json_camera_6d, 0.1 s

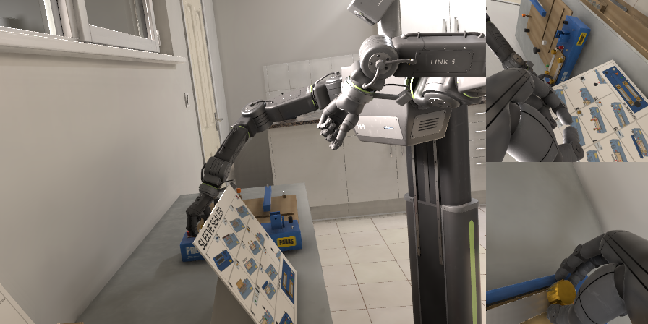R -125 217 1406, 13 97 19, -78 22 -58, 23, tips 11 21 104, 20 57 105, 5 57 105, -8 34 48, -19 34 43. L 182 -25 930, -42 91 -6, 6 -4 -100, 0, tips 15 -31 91, 16 -48 92, 6 -37 62, -8 -34 56, -18 -33 50. Base. Camera 535, -13 -98 -18
{"right": {"position": [-0.125, 0.217, 1.406], "rotation": [0.608, 0.075, -0.791, -0.783, 0.221, -0.581], "gripper": 0.023, "thumb": [0.011, 0.021, 0.104], "index": [0.020, 0.057, 0.105], "middle": [0.005, 0.057, 0.105], "ring": [-0.008, 0.034, 0.048], "little": [-0.019, 0.034, 0.043]}, "left": {"position": [0.182, -0.025, 0.930], "rotation": [0.906, 0.422, 0.039, 0.059, -0.036, -0.998], "gripper": 0.000, "thumb": [0.015, -0.031, 0.091], "index": [0.016, -0.048, 0.092], "middle": [0.006, -0.037, 0.062], "ring": [-0.008, -0.034, 0.056], "little": [-0.018, -0.033, 0.050]}, "base": [0.000, 0.000, 0.000]}

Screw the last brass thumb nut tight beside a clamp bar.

{"right": {"position": [-0.127, 0.216, 1.407], "rotation": [0.849, -0.012, -0.528, -0.512, 0.227, -0.829], "gripper": 0.024, "thumb": [0.011, 0.021, 0.104], "index": [0.020, 0.057, 0.105], "middle": [0.005, 0.057, 0.105], "ring": [-0.009, 0.035, 0.047], "little": [-0.018, 0.034, 0.043]}, "left": {"position": [0.182, -0.025, 0.930], "rotation": [0.906, 0.422, 0.038, 0.059, -0.037, -0.998], "gripper": 0.000, "thumb": [0.015, -0.031, 0.091], "index": [0.016, -0.048, 0.092], "middle": [0.006, -0.037, 0.063], "ring": [-0.009, -0.034, 0.056], "little": [-0.018, -0.033, 0.050]}, "base": [0.000, 0.000, 0.000]}
